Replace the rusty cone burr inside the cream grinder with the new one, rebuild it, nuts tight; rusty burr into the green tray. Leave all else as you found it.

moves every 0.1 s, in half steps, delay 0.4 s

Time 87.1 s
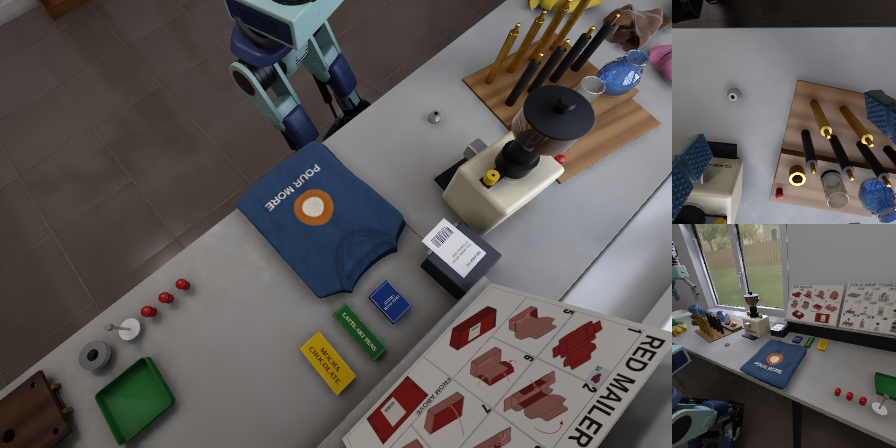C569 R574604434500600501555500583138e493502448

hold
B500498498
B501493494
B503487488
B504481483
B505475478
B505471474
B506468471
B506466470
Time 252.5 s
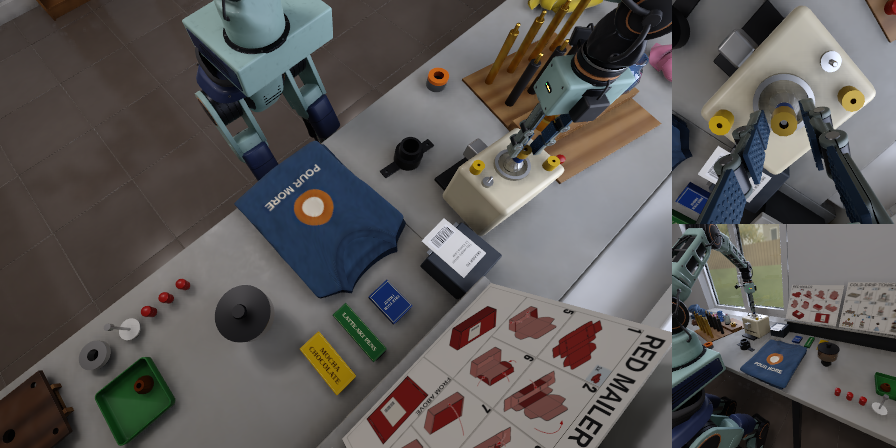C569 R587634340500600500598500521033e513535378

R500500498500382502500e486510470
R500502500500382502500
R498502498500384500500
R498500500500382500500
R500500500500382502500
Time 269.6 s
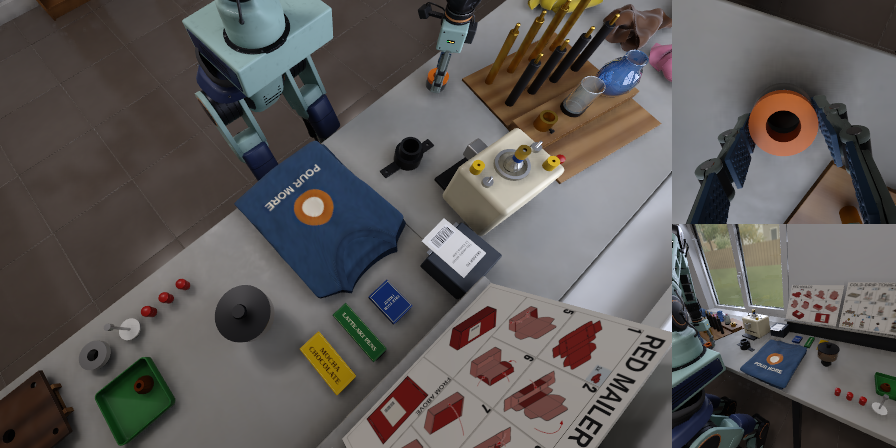C569 R566681430500600500529500596056e524536411

R500490498
R503466482500496500500
R508440463500494500500
R513422443500490500500
R515420431500488502500
R518420422500486502500
R517426418500486500500
R517428416500486500500
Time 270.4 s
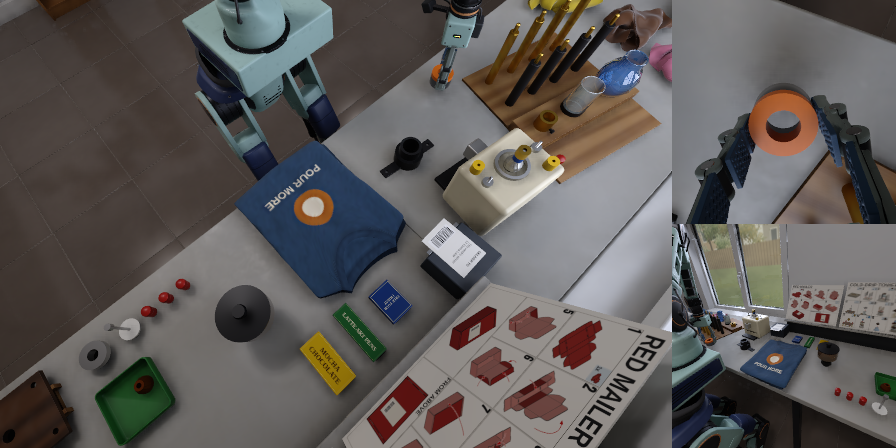C569 R567672425501600500526500597056e520531408

R517432416500486500500
R519434414498486502500
R520436412498486500500
R520438408500486500500
R519442406500488500500
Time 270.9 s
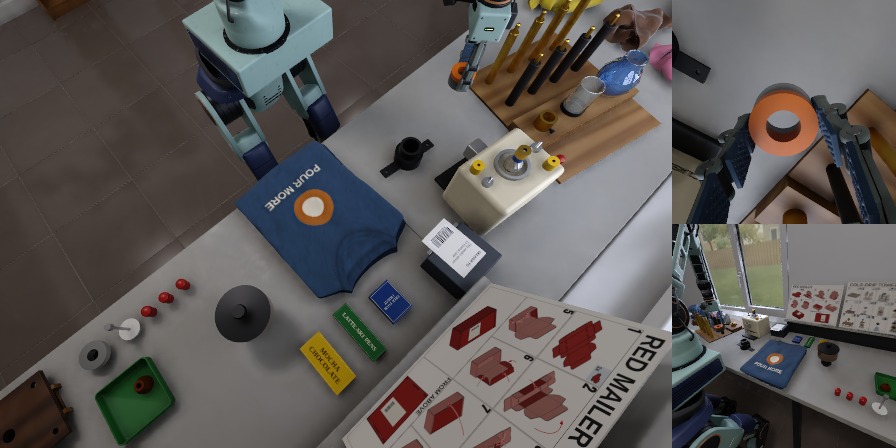C569 R572652403500600500513500599056e508523394

R521446404500488500500
R521452402498486500500e494518459
R521458402498486500500e500524458
R522462396500486500500
R522474398500486500500
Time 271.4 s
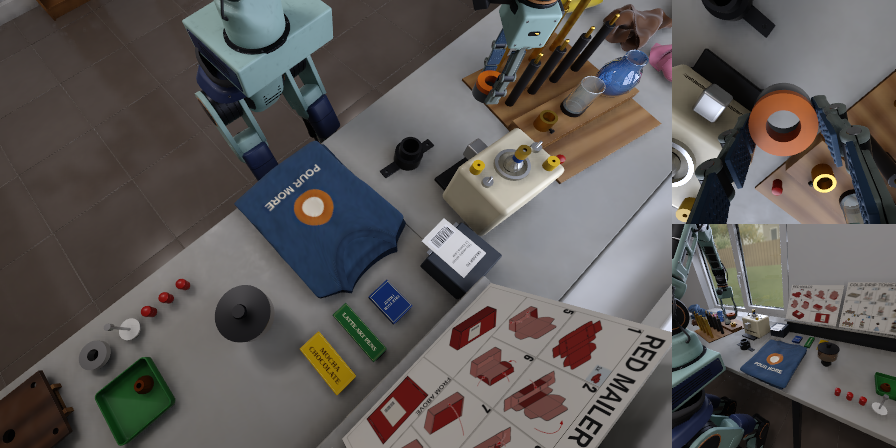C569 R578635378500600500500500600056e501522385

R521486402498488500500
R519496418498490500500
R513504439498492500500
R505504468
R502500490
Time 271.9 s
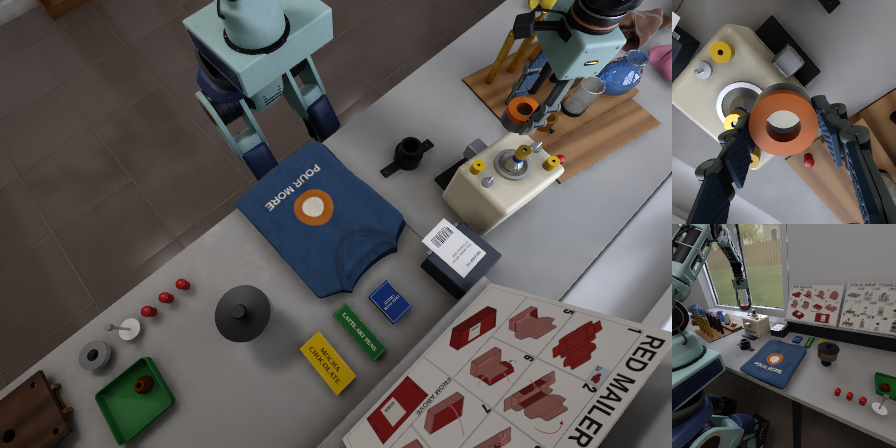C569 R584626351500600501486499599056e502529373

hold
hold
hold
hold
R500498500
